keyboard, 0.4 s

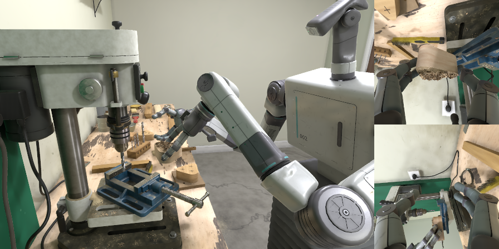R -120 310 889, -83 10 -55, 8 99 6, 70, tips 0 -44 146, 12 43 146, -12 43 147. L -57 304 664, -66 75 6, -10 -1 -99, 70, tips 0 47 145, 12 -40 146, -12 -40 147. Camera 1338, 0 32 95, 100 1 0

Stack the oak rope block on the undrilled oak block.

L> d40 f37 w72 e4 x15
